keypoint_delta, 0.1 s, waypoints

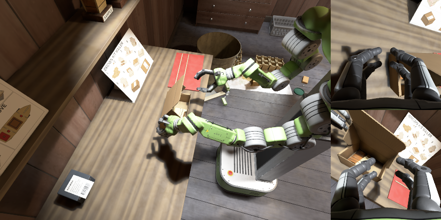R 159 761 691, -87 48 9, -17 -47 87, 46, tips 18 -31 147, 18 31 147, -18 31 147, -18 -31 147. L -43 862 484, -53 75 39, 25 -29 92, 18, tips 19 17 147, 18 -17 146, -18 -17 146, -18 17 147. Base. Camera 996, -2 83 56, 100 3 0

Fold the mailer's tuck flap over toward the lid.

R470450490527531510500510485t500500500i500500500m500500500r500500500 L428514526564482555552504560t500500500i500500500m500500500r500499500 B500501500
